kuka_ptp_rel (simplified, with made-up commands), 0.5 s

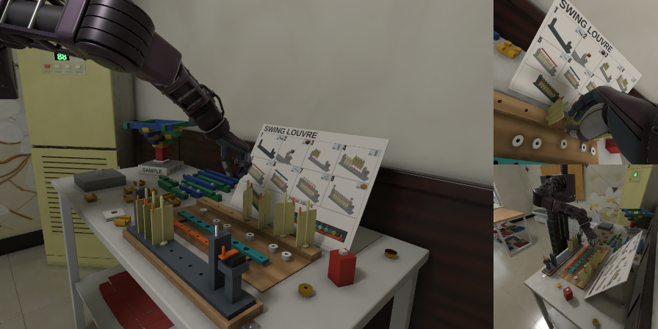R joints 71 67 -96 100 40 -51 74, 516 -342 943, 0 1 -100, 95 -32 0, 13, tips 13 26 105, 20 52 105, 5 52 105, -8 33 55, -18 33 50. Torso joints 762. Base. Camera 34 -905 1143, 66 71 -23, 74 -68 2

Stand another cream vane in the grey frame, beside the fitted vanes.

PTP_REL {A1 2.11, A2 -9.36, A3 -1.69, A4 -10.28, A5 2.00, A6 -10.18, A7 13.32}
